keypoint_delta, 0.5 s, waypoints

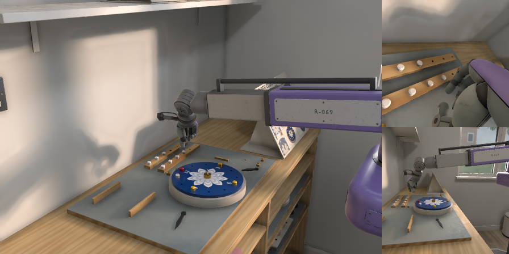R -26 553 1306, 0 100 -1, -2 1 100, 4, tips 17 32 104, 18 64 105, 7 36 86, -9 31 78, -18 32 70. Base. Camera 650, 0 34 94, 100 -1 0

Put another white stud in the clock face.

R506543596499501506499500497i500500500m500500500r500500499l500500500 B500500500
